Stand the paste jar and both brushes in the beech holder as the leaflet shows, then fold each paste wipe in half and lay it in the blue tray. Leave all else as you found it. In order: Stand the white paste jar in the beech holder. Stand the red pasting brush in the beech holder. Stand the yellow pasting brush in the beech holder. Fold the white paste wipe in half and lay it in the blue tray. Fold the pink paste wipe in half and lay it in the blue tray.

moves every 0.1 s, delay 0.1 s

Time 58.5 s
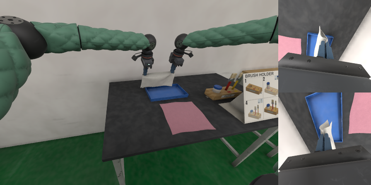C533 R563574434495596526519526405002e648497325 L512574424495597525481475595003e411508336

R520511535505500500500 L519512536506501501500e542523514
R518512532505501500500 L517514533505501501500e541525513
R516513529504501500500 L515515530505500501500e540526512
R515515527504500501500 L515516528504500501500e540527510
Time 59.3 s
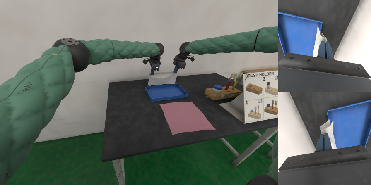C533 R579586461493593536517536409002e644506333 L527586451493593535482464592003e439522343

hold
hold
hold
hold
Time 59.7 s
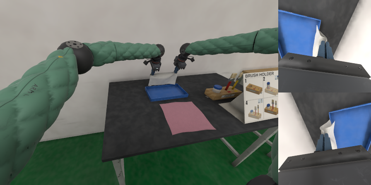C533 R580587463492592537518538409002e644506334 L528587453493593537482463591003e441523344

hold
L499499499
hold
hold
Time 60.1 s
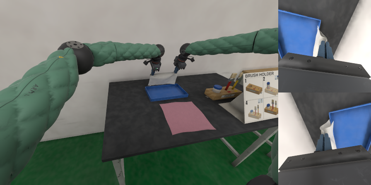C533 R580587463492593537517538409002e644506334 L529588453493593536482463591003e441524344

hold
hold
hold
hold
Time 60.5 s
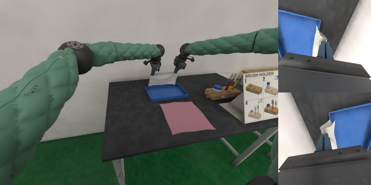C533 R580587463492593537517538409002e644506334 L528588453493593536482463591003e441524344

hold
hold
hold
hold
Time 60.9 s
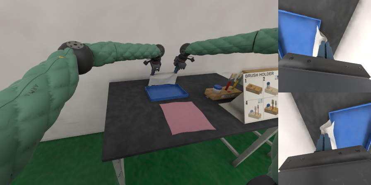C533 R580587463492593537517538409002e644506334 L529588453493593536482463591003e441524344

hold
hold
hold
hold
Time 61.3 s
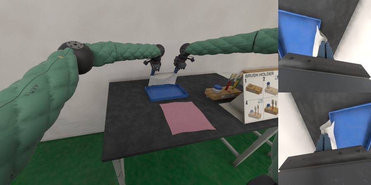C533 R580587463492593537517538409002e644506334 L529588453493593536482463591003e441524344

R500504497 L499504497
R500510495 L500510494
R501516491 L501516490
R502518486500500499500 L501518486e504512503
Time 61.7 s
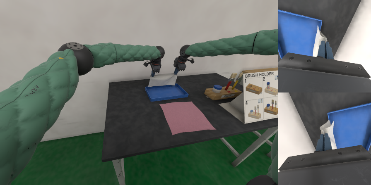C533 R580591462492593537517538409002e645507334 L529591452493593537482463591003e441525344

R503517480 L502517481e500509501
R504514477 L503514477e500508502
R505514475 L504515474e498508501
R505515474 L504517474500500500500
